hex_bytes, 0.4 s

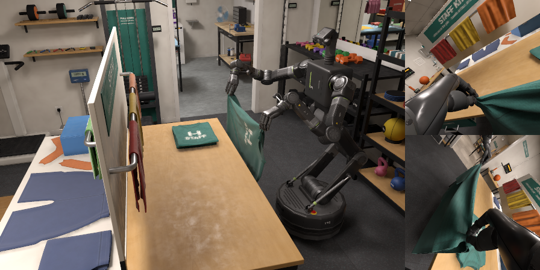R 182 791 2255, -32 95 -7, 3 -6 -100, 0, tips 15 38 125, 21 51 126, 8 51 126, -12 47 122, -27 49 110. L 315 790 1671, -32 94 -8, 83 32 46, 0, tips 13 -49 124, 22 -57 127, 3 -46 125, -12 -47 122, -28 -49 110. Base. Camera 1837, -2 44 90, 100 3 0

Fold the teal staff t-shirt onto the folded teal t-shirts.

83080087E7F981B804FFF8008008008008008008008008008008008008008008007E38358777D57F780BFFF800800800800800800800800800800800800800800800800800800
